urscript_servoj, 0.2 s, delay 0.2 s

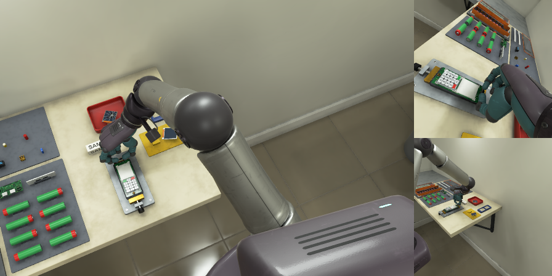R joints -16 43 -17 92 -120 -60 72, 533 153 33, -14 3 -99, 25 97 0, 2, tips 18 35 106, 18 59 107, 7 44 68, -10 41 60, -21 40 55. Torso joints 648. Base. Camera -17 304 1089, 39 -31 -87, -58 -81 3
servoj([-0.2738, 0.7420, -0.2937, 1.6018, -2.0901, -1.0470, 1.2604])
rq_move(251)
set_thumb([0.018, 0.035, 0.106])
set_index([0.018, 0.059, 0.107])
set_middle([0.007, 0.044, 0.068])
set_ring([-0.010, 0.041, 0.060])
set_little([-0.021, 0.040, 0.055])
set_torso([0.648])
set_base([0.000, 0.000, 0.0000])

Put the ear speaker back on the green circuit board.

servoj([-0.2736, 0.7536, -0.2853, 1.6210, -2.0736, -1.0250, 1.2340])
rq_move(255)
set_thumb([0.018, 0.036, 0.106])
set_index([0.019, 0.057, 0.107])
set_middle([0.007, 0.044, 0.067])
